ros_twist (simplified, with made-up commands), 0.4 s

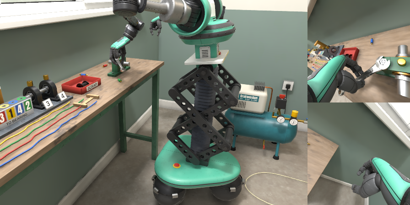R 418 -348 966, 6 -1 -100, 98 -17 6, 17, tips 15 24 125, 15 69 125, 6 44 75, -10 40 66, -21 39 60. L 412 209 890, -4 2 -100, -74 -68 1, 13, tips 15 -30 125, 23 -58 125, 7 -59 126, -10 -43 56, -22 -42 51. Base. Camera -233 1350 1227, 33 -85 -40, -93 -36 1

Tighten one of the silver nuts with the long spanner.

right_twist: {linear: {x: 0.000, y: 0.000, z: 0.000}, angular: {x: 0.00, y: 0.00, z: 0.00}}
right_gripper: {position: 0.017}
right_thumb: {thumb_x: 0.000, thumb_y: 0.000, thumb_z: 0.000}
right_index: {index_x: 0.000, index_y: 0.000, index_z: 0.000}
right_middle: {middle_x: 0.000, middle_y: 0.000, middle_z: 0.000}
right_ring: {ring_x: 0.000, ring_y: 0.000, ring_z: 0.000}
right_little: {little_x: 0.000, little_y: 0.000, little_z: 0.000}
left_twist: {linear: {x: 0.045, y: 0.027, z: 0.000}, angular: {x: 0.02, y: -0.03, z: -0.63}}
left_gripper: {position: 0.001}
left_thumb: {thumb_x: 0.002, thumb_y: -0.016, thumb_z: -0.010}
left_index: {index_x: 0.000, index_y: 0.007, index_z: -0.003}
left_middle: {middle_x: 0.001, middle_y: 0.004, middle_z: -0.002}
left_ring: {ring_x: 0.000, ring_y: 0.000, ring_z: 0.000}
left_little: {little_x: 0.000, little_y: 0.000, little_z: 0.000}
cmd_vel: {linear: {x: 0.000, y: 0.000}, angular: {z: 0.000}}
